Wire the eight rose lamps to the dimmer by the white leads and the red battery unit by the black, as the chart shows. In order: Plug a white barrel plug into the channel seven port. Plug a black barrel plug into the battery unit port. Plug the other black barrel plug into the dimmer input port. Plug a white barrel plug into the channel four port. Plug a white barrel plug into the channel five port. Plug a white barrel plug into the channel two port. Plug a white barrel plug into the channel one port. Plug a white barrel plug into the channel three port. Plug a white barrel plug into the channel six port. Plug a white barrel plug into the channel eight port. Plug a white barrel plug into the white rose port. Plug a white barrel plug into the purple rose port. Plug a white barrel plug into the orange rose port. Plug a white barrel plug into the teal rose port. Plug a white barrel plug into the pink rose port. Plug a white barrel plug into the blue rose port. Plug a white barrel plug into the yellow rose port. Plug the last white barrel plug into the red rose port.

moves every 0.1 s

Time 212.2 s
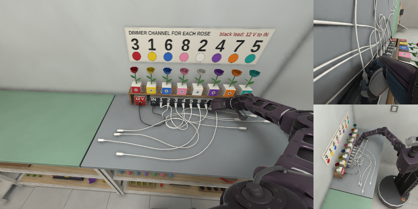C543 R587629383518569570402520505009t515524590i515555592m505536561r492534552l482533549e598565293

Rl501499502
Rr500500502l500500501
R499495494500501500500m500500501r500500502l500500501
R498487484500502500500
R500481475501506500500r500500502
R504481468502513501500r500500501
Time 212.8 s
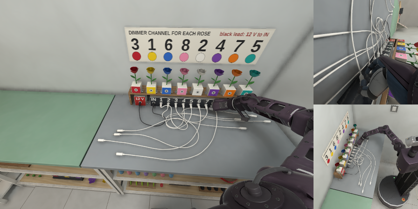C543 R587625378521568570403520509009t515524590i515555592m505536562r492534555l482533550e602559288

R509483466502518502500
R515486467502520502500
R521489472503520502500
R527492476503520502500
R531495482503520503500
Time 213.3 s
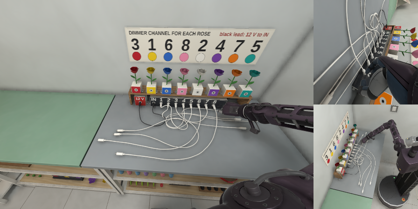C543 R596618363541566563411516542009t515524590i515555592m505536562r492534555l482533550e606543275

R533498486502520503500
R535499489502520502500
R536499492502520501500
R536500495503520502500
R535501498503520502500
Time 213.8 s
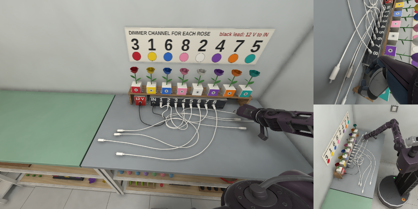C543 R615618357558566548430510571009t515524590i515555592m505536562r492534555l482533550e608542270

R534500501503520502500
R533501503502520501500
R532501505502520501500
R531501506503520502500
R531502507503521502500
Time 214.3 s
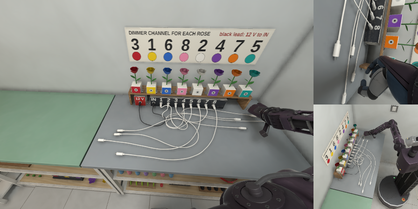C543 R633619358569567529458504591009t515524590i515555592m505536562r492534555l482533550e607543274

R531504506503521502500
R530508505502520501500
R529511504503520501500
R527515502503520502500
R524518500503520502500
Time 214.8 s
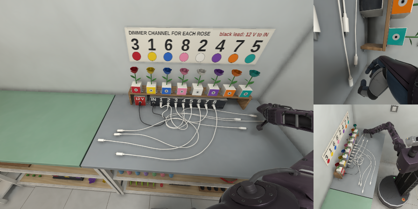C543 R648623359573569507492498600009t515524590i515555592m505536562r492534555l482533550e604552282

R517516498502515501500
R508509499501508500500
hold
hold
hold
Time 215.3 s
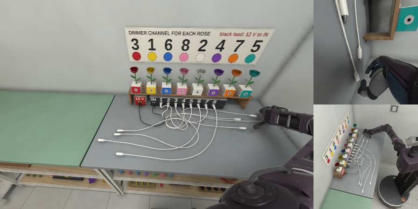C543 R653628359572569498507497600009t515524590i515555592m505536562r492534555l482533550e603557285

hold
R502508501
R505517503
R504519503
R502515501
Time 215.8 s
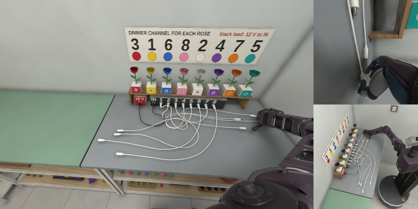C543 R655634360572569498506497600009t515524590i515555592m505536562r492534555l482533550e601562287

R500508500
hold
hold
R499500500t501504501i500495500
R499499500
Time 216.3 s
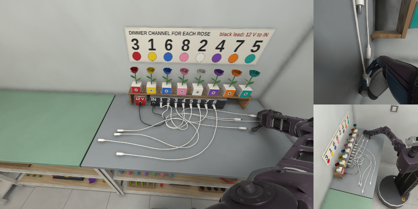C543 R655635360572569498506497600007t514526590i515553592m505536562r492534555l482533550e601564288

hold
Ri501496500
Rt500498500i500498500
Rt501506496i501492495m500500499r500500499l500500499
Rt502515491i503485490m500500497r500500497l501500498
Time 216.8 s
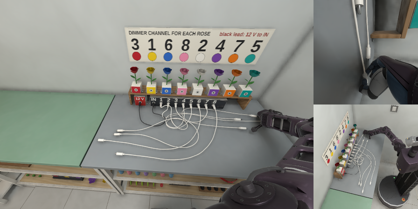C543 R655635360572569498506497600003t514527590i515549591m505536562r492534555l482533550e601564288

R498498499500499500500t503517490i504485489
R496488499500498500500t502513494i502488493m500500497l501501498
R492478500499496500500t502510495i502490495m500500497r500500498l501500498
R481470500499491499500t501509496r500500498
R470468499498485498500i499491495m500500497r500500498l500500498
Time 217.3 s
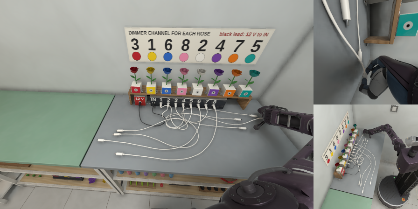C543 R650626360573569504497498600002t514528590i516549592m505536557r492534551l483533547e603557285

R461472496498482498500i501491495r500500498l500500498
R456477493497480498500t502511495i502490494m500500497r500500498
R453483490497480498500t502512494i503489493r500500498l500500498
R452486489497480498500t502513493i502488492m500501498r500501498
R451488488497480498500i503487492l500501499
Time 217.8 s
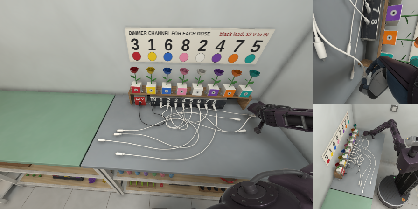C543 R628616357571566525464503593002t515528590i516549592m505537554r492534548l482533544e606542276

R452489488497480498500t502515492i503486491m500501499l500501499
R451489490497479498500r499501499
R451489494497479498500t502514492l500501499
R451489498498480498500
R451489500497480498500
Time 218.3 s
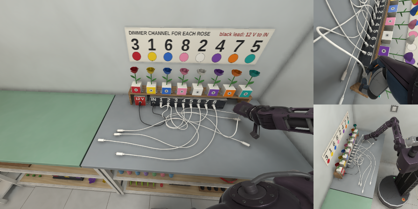C543 R604611355561565545435509575003t515528590i516548592m505538553r491535547l482535543e606534271

R452489504497480498500
R452489507497480498500i502487492r500501499
R453489511497480499500
R455489513497480499500t501512494i502488493
R455489515498479498500t501513493i501487492
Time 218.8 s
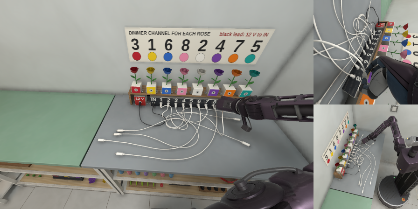C543 R580605360545566560414515548003t514528590i516548592m505538553r491536547l482535543e602529276

R455489516498480498500t502513493
R456491520498480498500
R459494524497480498500t502512493i501488492
R466499529497480498500
R473504534498481498500
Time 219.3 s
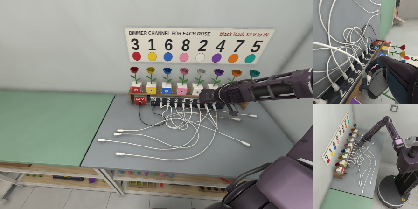C543 R560603372525568569403520515002t514528590i517548592m505538553r491536547l482535543e593524291

R483506533499486499500
R492505528499491500500
R497502517
hold
Rt502510495i500490493
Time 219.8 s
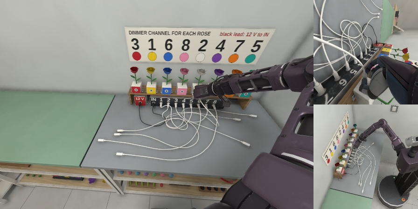C543 R557605382518569570402521504002t514528590i517548592m505538553r491536547l482535543e587528301

Rt502506498i500493496
Rt502505498i500495497
hold
hold
hold
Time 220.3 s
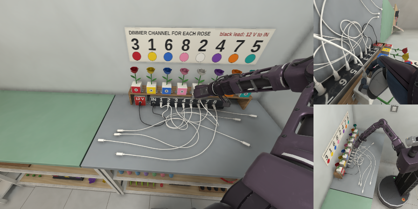C543 R557605382518569571402521504003t516527590i516548591m505538553r491536547l482535543e587528301

R501498501501499500500
R501498503
R501498505
R500499504500499500500
R500499503
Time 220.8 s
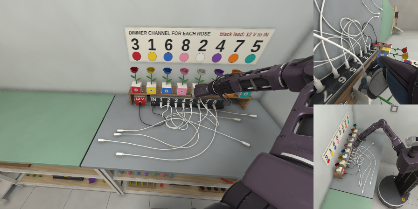C543 R557605384516568571402520503003t516527590i516548591m505538553r491536547l482535543e587529302

R500499502
R500499502t500507498i501493497
Rt500507497
Rt500508497i501492496
Rt500509496i501490495
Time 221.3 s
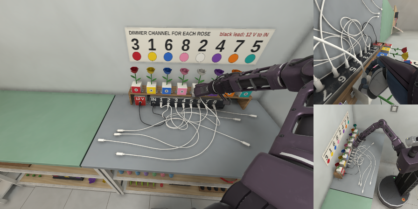C543 R557604385516568571402520502003t516528590i516548592m505538553r491536547l482535543e586529302

Rt500511495i501489494
R499500500t501516491i502484489r500500501
Rt503522486i504480484
Rt503523485i504479483
Ri504478483r500501500
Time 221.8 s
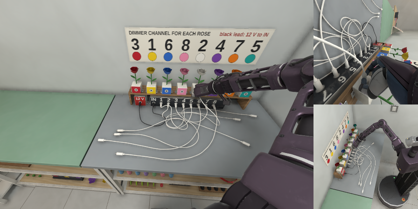C543 R557605384516568571402520502002t515528591i515548592m505538553r491536547l482535543e586529302

R500500502
R500500504e500504502
R500500506e499504503
R501500508e498504504
R501500510e497504505
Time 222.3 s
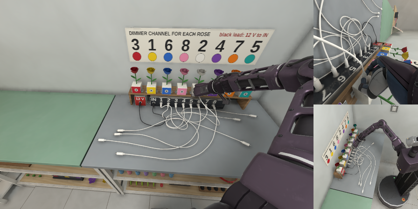C543 R557605386516568571402520502002t516528591i516548592m505538553r492536547l482535543e586531304

R501500511e497505505
R502500511
hold
hold
R501500502
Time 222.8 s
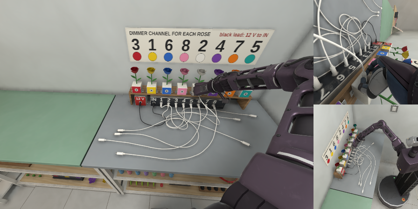C543 R558605388516568571402520502002t517528591i516548592m505538553r492536547l482535543e586531305

R501501498
R500501497
hold
R500500498
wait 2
Rt500513493i503487492
Rt500499500i500499500
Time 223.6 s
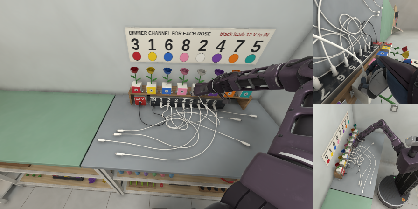C543 R557605386516568571402520503002t517528591i515548592m505538553r492536547l482535543e586531303

Rt500498500i500502500
Rt500495500i500504500
Rt500493500i500507499m500499502r500500501l500500501
Rt499496500m500500505r500497503l500498504
Rt498499499i499503499m500500505r500499503l500499503
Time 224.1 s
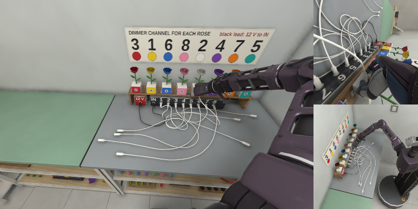C543 R558605386516568571402520503012t516522591i515556592m505537556r492535549l482534545e586531303

R499499499m500500505r500498505l501498503
Rt499501500i500499500m500500505l501500504
Rr500499504
Rt500501500r500500502
Rm500500501r500500502l500500501
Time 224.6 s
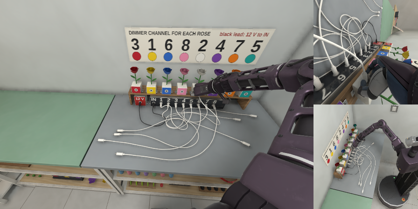C543 R558605386516568571402520503010t515524591i515555592m505537562r492534554l482533549e586531303

R499495493
R498488484500501500500
R500483472501506500500
R507484461502512501500
R516491457502517501500
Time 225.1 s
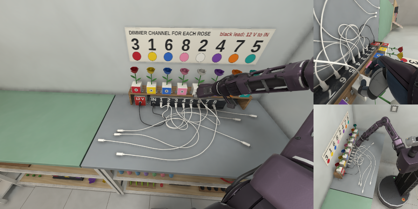C543 R560599374523567571403519513009t515524590i515555592m505537562r492534555l482533550e590524295

R526500459502519501500
R534509467502520502500
R539516475502520502500
R541521483502520502500
R540521489502520501500
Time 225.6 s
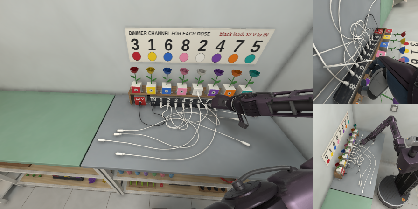C543 R578605361543566562412515545009t515524590i515555592m505537562r492534555l482533550e601527279

R535519494502520501500
R526514498502520501500
R519510501502520501500
R516508502502520501500
R515508503502520501500
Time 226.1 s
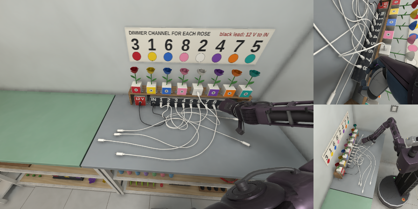C543 R591611360560565546432511573009t515524590i515555592m505537562r492534555l482533550e604534278

R515508504503520502500
R515508505503520502500
R515507505503519501500
R515508505502519501500
R515508505502519501500
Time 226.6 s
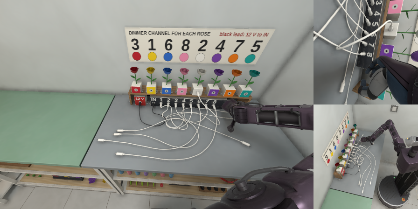C543 R599616362571565527461505592009t515524590i515555592m505537562r492534555l482533550e604543282

R515509505502520502500
R515510505503520502500
R514510505503519501500
R514510504503519501500
R514511503503520501500
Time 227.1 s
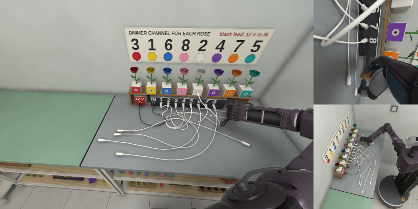C543 R608621363574567505494500600009t515524590i515555592m505537562r492534555l482533550e603554286

R513513502502520501500
R512514501502519501500
R511514501503519502500
R509511500502515501500
R504506500501508500500
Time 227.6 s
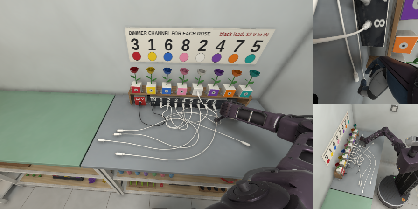C543 R613628363570569485524497597009t515524590i515555592m505537562r492534555l482533550e600566290

hold
hold
hold
R502508500
R505516500501499500500
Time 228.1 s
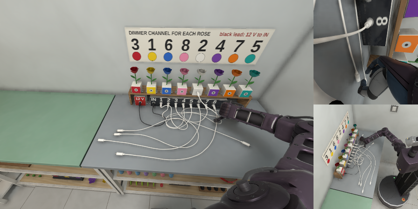C543 R614630363571569485524497597009t515524590i515555592m505537562r492534555l482533550e599568291

R504518500
R502515500
R500508500500500500500
hold
hold
Rt500504501i500495500
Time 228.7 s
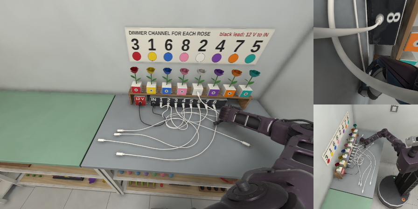C543 R615635364571569485524496597009t514524590i515555592m505537562r492534555l482533550e598571291

R499498500
Ri501495500
Rt501502500i501496500
Rt500497499i500499499
Rt501506496i501492495m500500499r500500499
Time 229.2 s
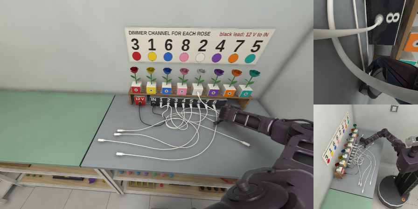C543 R615635364570569485524496597004t514526591i515549592m505537562r492534555l482533550e598571291

Rt502516490i503485489m500500497r500500497l500500498
R499498499t503522486i504481486
R498488499500498500500m500500497l501500498
R496477499499496499500t503522486i504480486m500500497r500500498l501501498
R491468498499490499500t503521487i504480486r500500498
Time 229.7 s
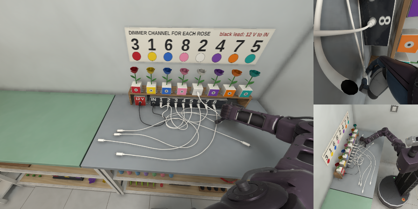C543 R614629363572569488520497598002t514528590i516549592m505537558r492534552l482534547e599567290

R486467497498484499500t503519488i504481487m500500497r500500498l500500498
R480468493497481498500t503516490i503483489r500500498l500500498
R475473490497480498500t503514492i503486491m500500498r500500498
R471477488497480498500t502512493i503488492m500500498r500500498l500500498
R470480488497480499500t501510494i502489493m500500498r500501498l500501498
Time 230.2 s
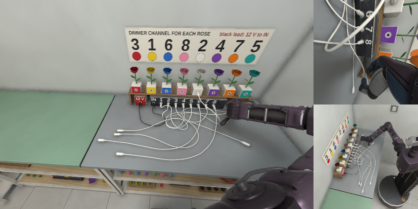C543 R603615360574566509487501599002t515528591i515548592m505537554r492534549l482534544e603550285

R471482491497480499500t501509495i502491494m500501498
R474483495497480498500i502491495
R479486498497480498500i500490494r500501499
R483489501498480498500t502511494i501489493
R486491502498480499500
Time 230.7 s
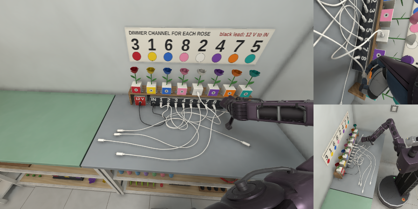C543 R592608360569565532454506588003t514528590i517548592m505538553r492535547l482535543e604539280

R487492504497480499500r499501499
R487491505497480499500
R487491506497480498500
R488492506498480498500
R488493508498480498500
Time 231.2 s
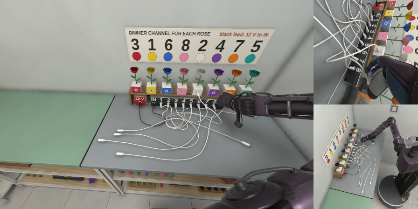C543 R586604363557565551427512567003t515528590i517548592m505538553r491536547l482535543e603532278

R489493509497480499500
R489495511497480498500
R490497512497479498500
R492498513498480499500
R494500514498480499500
